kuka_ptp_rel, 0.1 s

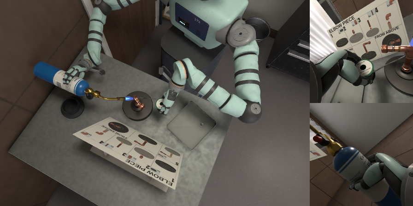R joints 57 54 -59 84 78 52 -37, 684 -193 213, 92 38 -10, 10 4 99, 64, tips 13 3 104, 18 82 106, 4 78 106. L joints 75 61 -55 132 95 -126 163, 472 151 162, 16 -24 -96, -83 -55 0, 48, tips 13 -8 104, 18 -69 105, 3 -69 106. Torso joints 233. Base. Camera 689 314 979, -23 -22 -95, -68 74 -1

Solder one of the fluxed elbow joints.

R: PTP_REL {A1 0.32, A2 -0.02, A3 -0.04, A4 -0.44, A5 -0.05, A6 -0.22, A7 0.48}
R: GRIP(49.3)
L: PTP_REL {A1 -0.08, A2 0.15, A3 0.12, A4 0.01, A5 -0.02, A6 0.12, A7 -0.20}
L: GRIP(33.5)
